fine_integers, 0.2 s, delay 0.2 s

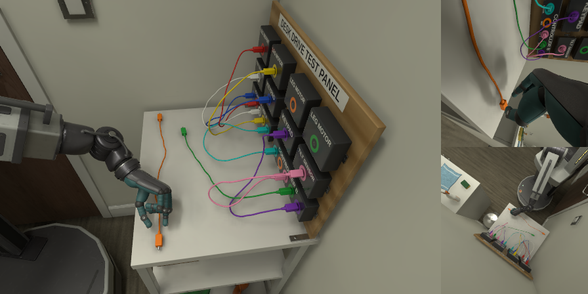R 574 106 37, 18 -74 -64, 97 25 -2, 10, tips 15 27 122, 15 68 123, 7 36 87, -9 32 79, -18 32 70. Base. Camera 758 -191 644, -7 69 -72, 99 13 2
57401,10639,3669,14478,18800,-6942,959,1487,2734,12164,1510,6756,12287,651,3628,8662,-904,3171,7862,-1837,3214,7010,0,0,0

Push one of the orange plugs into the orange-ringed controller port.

57956,8852,2687,14303,18895,-6859,962,1415,2707,12150,1510,6747,12296,572,3614,8703,-919,3170,7751,-1809,3240,7066,6,-2,-2
